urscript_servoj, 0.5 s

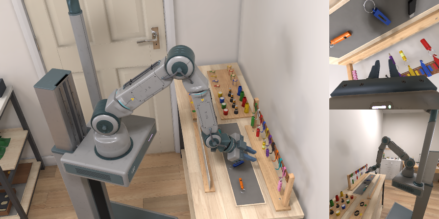R joints -17 46 -4 122 -15 -42 30, 620 163 108, 73 32 -61, -16 94 31, 25. Torso joints 591. Base. Camera 685 -926 1218, -30 73 -62, 94 32 -7
servoj([-0.2920, 0.8042, -0.0768, 2.1331, -0.2638, -0.7300, 0.5306])
rq_move(198)
set_torso([0.591])
set_base([0.000, 0.000, 0.0000])

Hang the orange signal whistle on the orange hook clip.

servoj([0.0556, 0.7865, 0.2508, 1.9721, -0.3462, -0.0590, 0.9966])
set_base([0.000, 0.000, 0.0002])
